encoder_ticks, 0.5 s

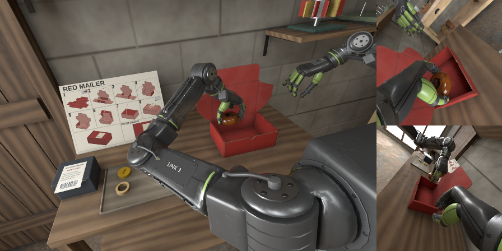R joints 71 61 -47 103 115 -73 -34, 453 -197 1042, 7 25 -96, 26 93 26, 16, tips 15 28 125, 21 60 126, 4 59 126, -12 61 122, -28 90 109. L joints 73 34 -54 98 91 -83 -30, 477 71 980, 10 2 -100, -5 100 1, 65, tips 15 -8 125, 24 -88 126, 6 -89 125, -10 -43 55, -22 -42 51. Torso joints 359. Base. Camera -64 351 1379, 80 -17 -57, -26 -96 -8
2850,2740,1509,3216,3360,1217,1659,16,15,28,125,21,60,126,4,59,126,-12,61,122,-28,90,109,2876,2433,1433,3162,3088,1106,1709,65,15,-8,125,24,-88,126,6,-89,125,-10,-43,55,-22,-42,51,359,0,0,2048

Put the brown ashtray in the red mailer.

2851,2740,1510,3216,3361,1216,1660,0,15,37,125,21,50,126,4,51,126,-12,52,122,-28,90,109,2802,2379,1386,3116,3024,1183,1645,50,15,-25,124,23,-81,126,6,-78,124,-11,-42,56,-22,-42,50,358,0,0,2048
